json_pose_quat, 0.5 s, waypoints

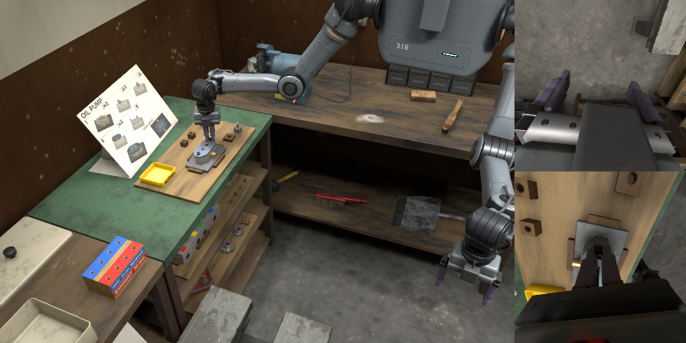R 265 -708 89, 0 0 -100, -51 86 0, 12. L 579 275 162, 0 0 -100, 0 -100 0, 94. Base. Camera 1337 219 1044, -65 -43 -63, -52 85 -5
{"right": {"position": [0.265, -0.708, 0.089], "rotation": [0.001, -0.262, 0.965, -0.001], "gripper": 0.012}, "left": {"position": [0.579, 0.275, 0.162], "rotation": [0.000, 1.000, 0.000, 0.000], "gripper": 0.094}, "base": [0.000, 0.000, 0.000]}

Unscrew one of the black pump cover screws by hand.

{"right": {"position": [0.264, -0.707, 0.089], "rotation": [-0.002, -0.753, 0.658, -0.002], "gripper": 0.000}, "left": {"position": [0.579, 0.276, 0.162]}}
